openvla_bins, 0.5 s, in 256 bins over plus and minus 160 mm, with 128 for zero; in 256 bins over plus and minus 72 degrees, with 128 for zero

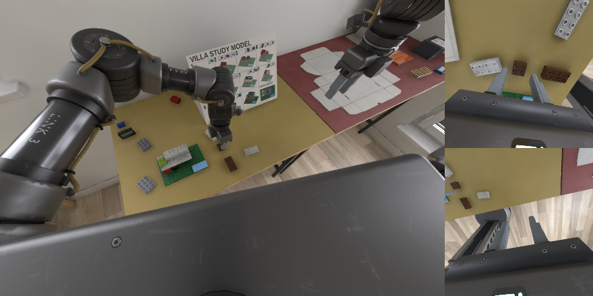R 328 -163 438, -1 46 89, 90 -39 21, 42. L -6 -28 659, 0 46 89, 40 81 -43, 48. Camera 628, 0 -46 -89

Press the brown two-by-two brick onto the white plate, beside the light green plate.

128 128 128 128 128 128 97 128 138 146 129 127 127 110
